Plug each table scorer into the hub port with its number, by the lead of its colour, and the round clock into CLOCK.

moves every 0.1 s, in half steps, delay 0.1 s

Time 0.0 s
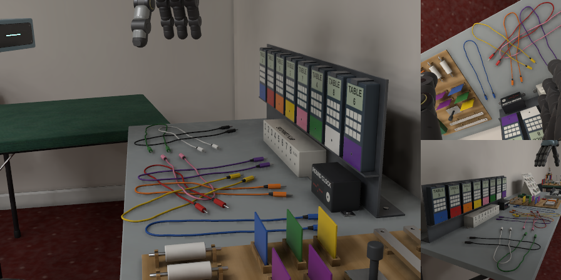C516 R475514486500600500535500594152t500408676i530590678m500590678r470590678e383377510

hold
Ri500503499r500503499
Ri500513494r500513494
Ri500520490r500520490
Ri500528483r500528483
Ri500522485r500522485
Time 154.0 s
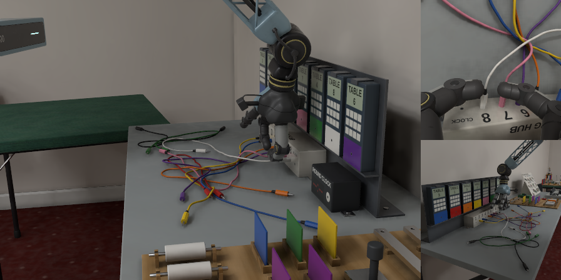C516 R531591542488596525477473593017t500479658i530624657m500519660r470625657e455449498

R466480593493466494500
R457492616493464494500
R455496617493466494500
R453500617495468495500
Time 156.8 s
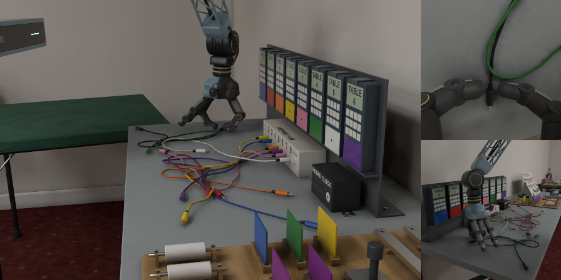C516 R502602641495600502407495537017t500479658i530624657m500519660r470625657e467447572

hold
Rt500500501
hold
Rt500500501m500498500
Rt500504501m500495500
R498502500
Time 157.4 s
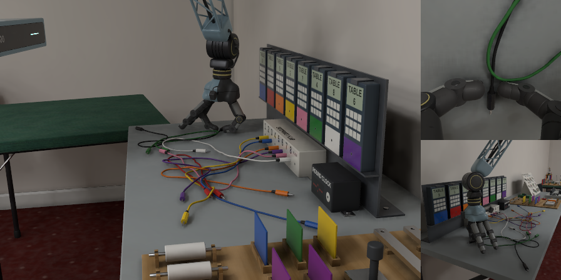C516 R503604641496600502407495537015t500480657i530624657m500519660r470625657e467448572

Rm500495500
Rt500503501m500495500
Rt500503501m500495500
Rt500503501m500495500
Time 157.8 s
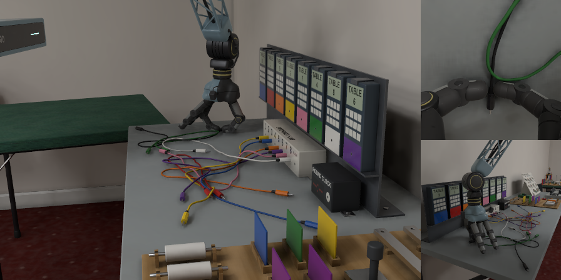C516 R503604641496600502407495537006t500484657i530624657m500513660r470625657e467448572

R498500500t500503501m500495500
R498496500t500501499m500495497r500499501
R498490500502500502500t500502499i500497503m500494497r500497502
R498482500503500505500t500503498i500495504r500497503
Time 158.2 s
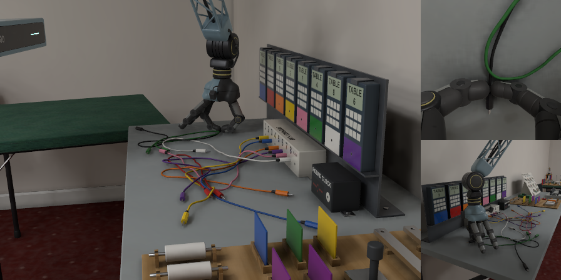C516 R503603641495600502407495537000t500486658i530624657m500509661r470625657e467448572

R500472498503500507500m500495498r500496503
R501464496502500509500t500504498i500497503m500495497r500494504
R499464496504500509500i500494505m500494497r500496503
R499472494504500509500t500505498i500492506m500493496r500499500
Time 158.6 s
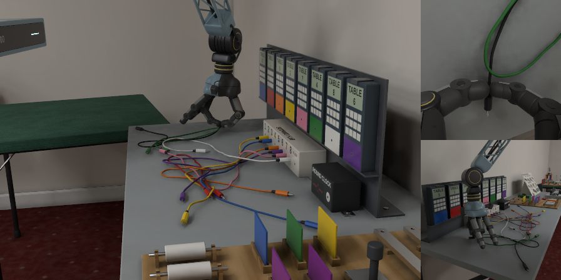C516 R502598641491600504407490536000t500486658i530620661m500508660r470617663e467447568

R499484496i500495504m500492496r500502498
Rt500506497i500496503m500491495r500502498
Ri500496503r500503498
R500500500t500507497i500497502m500489494r500503498
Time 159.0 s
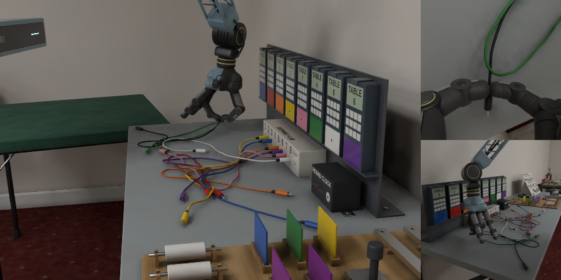C516 R502594640487599506408486536000t500486658i530613666m500508660r470611668e467446564

hold
Rt500507496i500497501m500488493r500499500
R501490496500506502500t500508495i500496502m500487492r500498501
R502474490500514502500t500509495i500494503m500486491r500498501e497486483
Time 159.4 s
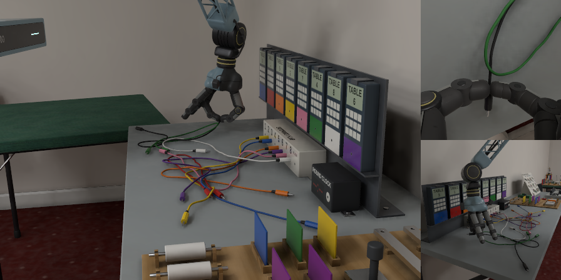C516 R502594640487599506408486536000t500487658i530609669m500508660r470612667e468446564

R506464464499522504500i500492505m500485491r500494504
R510466424501530506500t500509494i500492505r500492505
R515478391501534506500t500510494i500493504m500484490
R518490375501532506500i500496502m500483489
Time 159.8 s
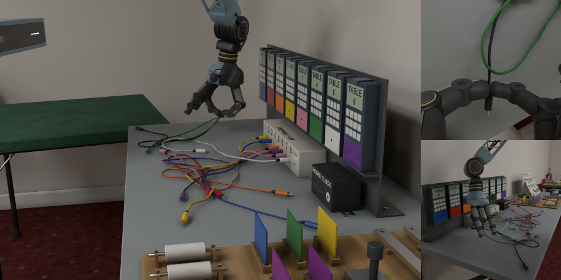C516 R503588633486599507415484550000t500487658i530601673m500508661r470607671e466441557

R519496373501528504500t500511493i500499500m500482488r500497501
R516500375501528504500t500510494i500499500m500485490r500497501
R517500373501528506500i500498501r500497501
R517498373501528506500i500497501r500495502
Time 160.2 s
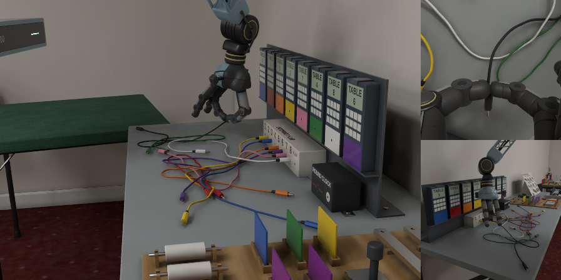C516 R507587607485598511428481567000t500487658i530598675m500508661r470601674e464436538

R519498373499528504500r500495502
R519498373499528504500
R518500375501528504500
R518500375503528505500
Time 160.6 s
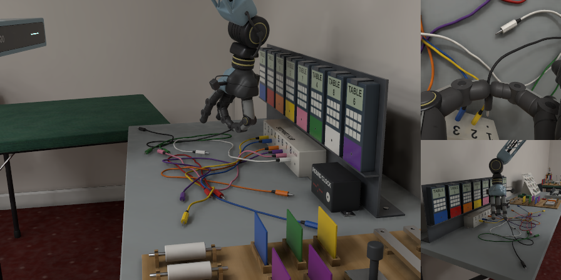C516 R511587581484598515444479580000t500487658i530594676m500508661r470596675e459435520

R517500373503528505500e470510412
R517498373501528504500e469512416
R518502375501528504500e469514424
R524504378501528504500e471520433
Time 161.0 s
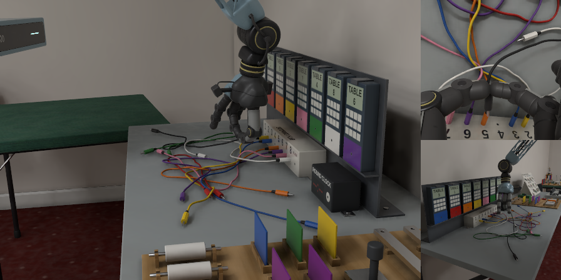C516 R514587554484597520462475589000t500487658i530594676m500508661r470596676e453437502

R534518399503526503500e484534450
R548536430502524502500e504554472
R552546466502518502500m500483489r500499501e519560496
R545542491500510500500e523552509
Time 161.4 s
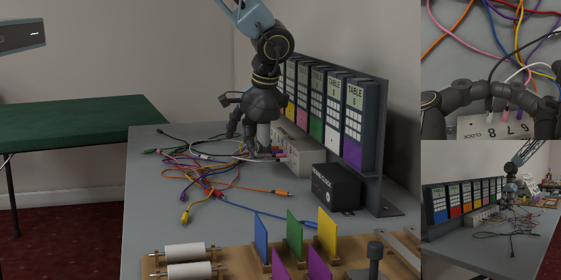C516 R521590534486596525481473594000t500487658i530594676m500508661r470596676e450444491

R529526500500506500500t500512492m500480487
R512512503t500514491m500477484
Rt500511493i500498501m500482488r500498501
R500500502498500498500t500510494m500484490
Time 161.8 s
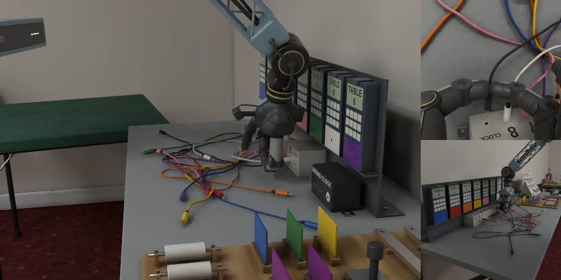C516 R528596532486595526487472595000t500487658i530594676m500508661r470595677e454453493

Ri500499500r500499500
hold
R504498501
R512500501
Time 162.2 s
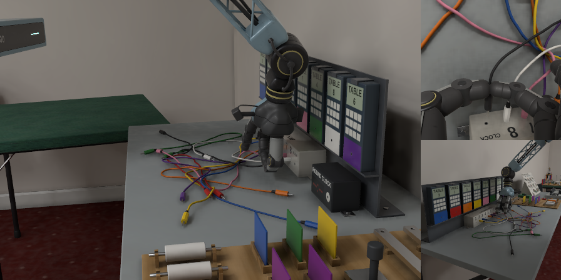C516 R528596532487596526486473595000t500487658i530593677m500508661r470593677e454452493

R520500502
R522502503
R518502502
R512506502
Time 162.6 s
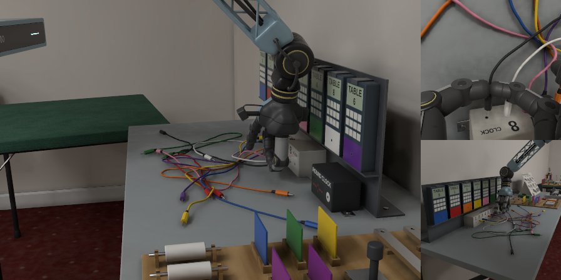C516 R531596533487596526486473595000t500487658i530593676m500508661r470593677e455454494

R510508502
R509508504
R509506504
R507504504
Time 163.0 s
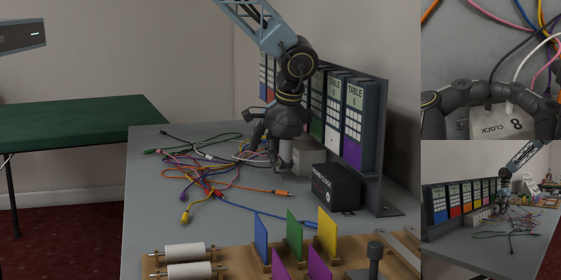C516 R534598533487596526486473595000t500487658i530593676m500508661r470593677e456457496

R506500501t500511493i500501500m500483489r500501500
R508498500500498498500t500513492m500480486
R510496500t500515491m500477484
R512494501t500516489m500475481
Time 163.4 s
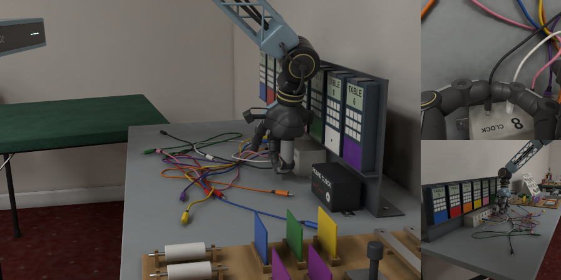C516 R534598533487596526486472595000t500487658i530594676m500508661r470594677e456458496

R512494501t500518487m500472478
Rt500520486m500469476
hold
Rm500469475
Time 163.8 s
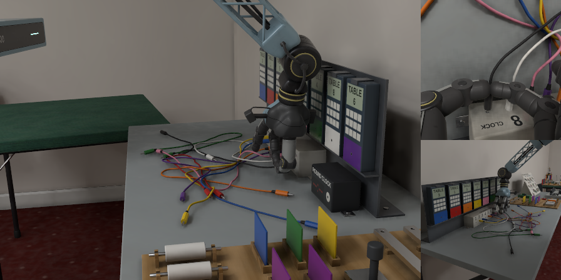C516 R535598534487596526485472595000t500488659i530594676m500508661r470595677e457458496

Rt500520485
hold
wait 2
R512494501500494498500
R518494502501490496500
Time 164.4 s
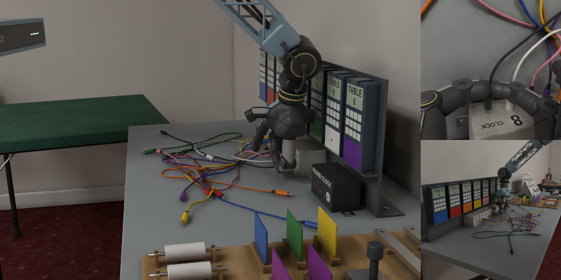C516 R535598534487596526485472595000t500488659i530594676m500508661r470595677e457458496

R524492501501490496500
R528492502501492496500
R528490504
R522490505
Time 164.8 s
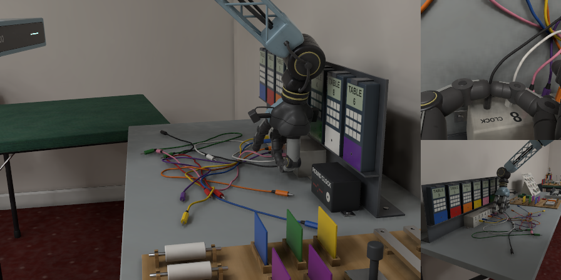C516 R537597533487596526479472594000t500488659i530594676m500508661r470594677e457459496

hold
hold
R512494502
R504496501
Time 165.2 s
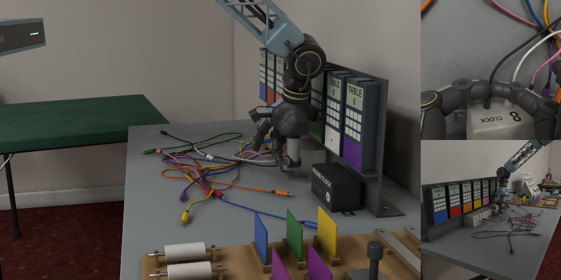C516 R537597533486596526479472594000t500488659i530594676m500508661r470594677e457459497

R500496500
R498496500i500501500m500469475r500500499
Rt500514489i500508496m500478482r500508496
R500496502t500502496i500519489m500496493r500517491
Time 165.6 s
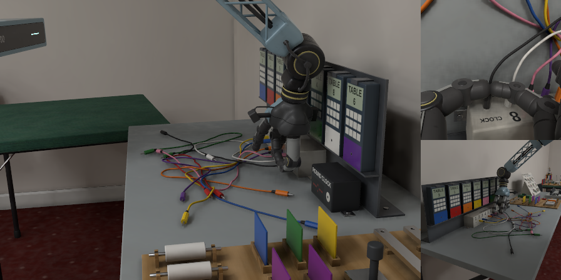C516 R537597533487596526479472594000t500487659i530595676m500507661r470594676e457458496

Rt500493499i500522487m500509498r500523487
R500494500t500491500i500520487m500512499r500519487
R500492500t500491500i500514489m500512501r500513490
R496494499t500495499m500506501r500505496
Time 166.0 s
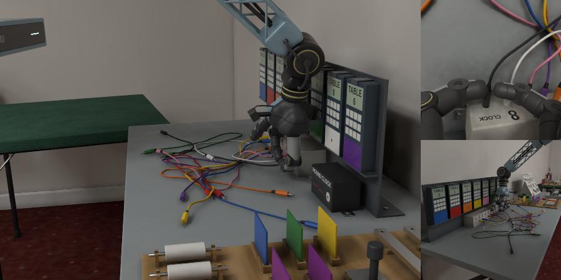C516 R537596533488596526478472594011t500481658i530619662m500516659r470617663e457458496

R492488498t500499499r500505496
R486480497i500504496r500505496
R482478498m500499500r500504496
R482484498r500503497
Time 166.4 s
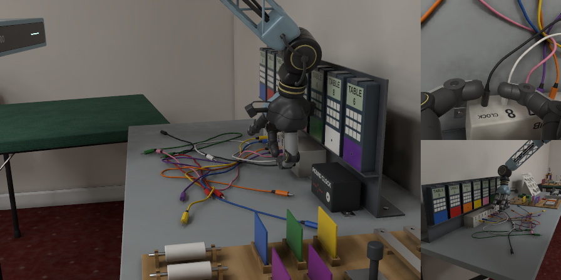C516 R535593533488596526478472594017t500479657i530622660m500519660r470622659e455455495

R490492498i500503497r500503497
Rr500504496
hold
hold
R498494500498510500500i500503497
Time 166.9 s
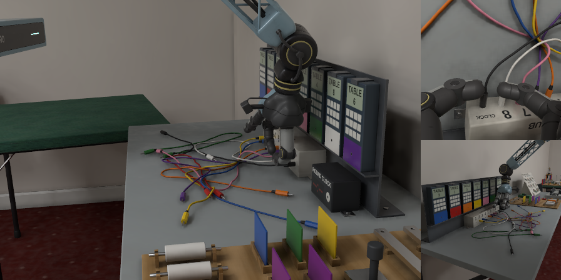C516 R533592533488596526478472594016t500479657i530621660m500518660r470622660e454452494

R495488503498524500500
R487480514496546499500
R474480527494564499500i500503497
R459482549494576499500
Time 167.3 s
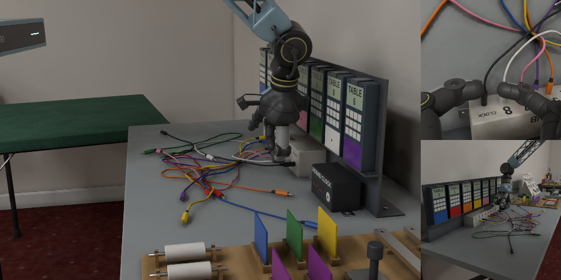C516 R532590534492596526495474596016t500479657i530620661m500518660r470622660e453446495

R444488564494578499500i500503497
R438494569494574501500i500503497
R441498567494570501500i500506494
R445500566495566503500
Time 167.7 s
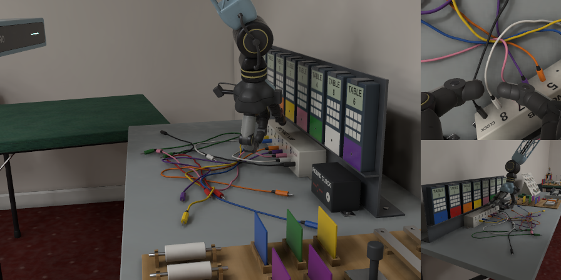C516 R522587545506597521546478586016t500479657i530618663m500518660r470622660e451427509

R448500562495560503500
R449498559495558503500
R449498559495558503500e500464616
R451498559497558505500e497472612
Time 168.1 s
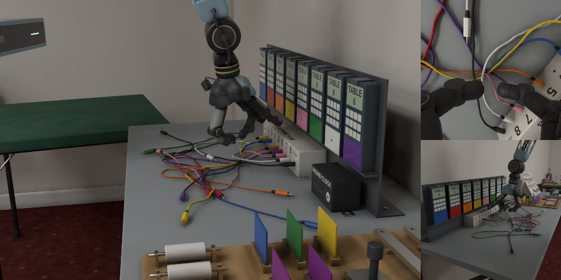C516 R511587558513598514580481557016t500479657i530619662m500518660r470622660e452415533

R451500559497558505500e494478613
R450502561497560505500e490482616
R450500563497560505500e485484618
R448500563497562505500e479488616
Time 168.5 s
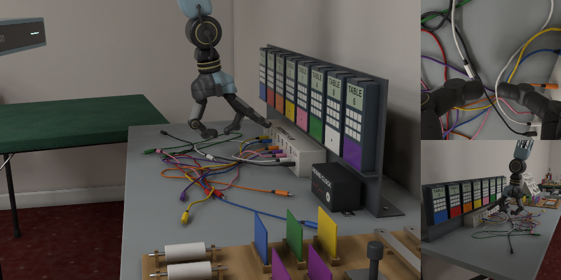C516 R501587570514599506597485518016t500479657i530619662m500518660r470622660e451410556

R448500563499562506500e475490615
R445502566499564506500e472494615
R442500570499570506500e466496613
R439502573500574508500e462500611
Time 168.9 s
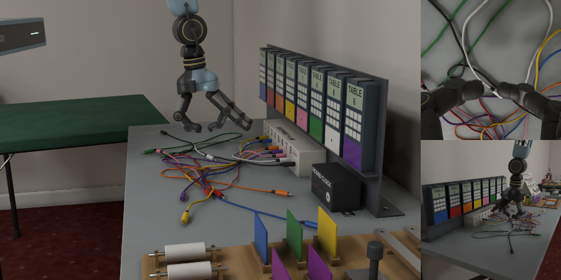C516 R490587583512599499596489473016t500479657i530619662m500518660r470622660e446408579

R443510568502576509500e467508599
R451524559503574507500e481522582
R467534540501560504500e497530554
R484536519501542504500e508532528
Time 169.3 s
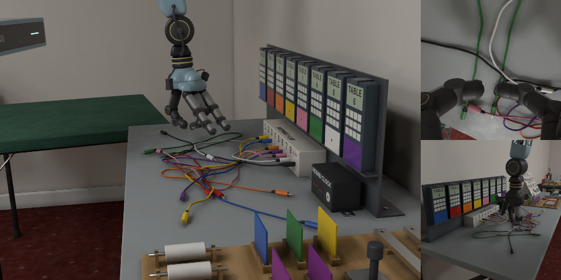C516 R478589597505600496568493427016t500479657i530619662m500518660r470622660e440410599

R495526505502522502500e510522508
R500512500502508500500e508510500
Re503500497
R500498500500500500500
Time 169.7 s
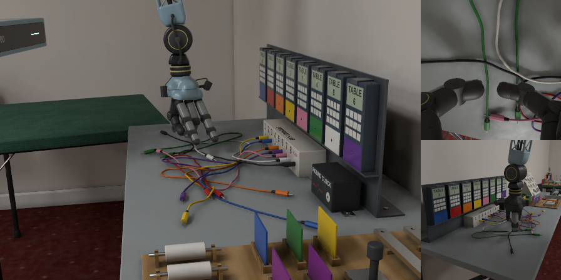C516 R476595599503600495552495415016t500479657i530619662m500518660r470622660e441414603

hold
hold
R491500494
R478502487
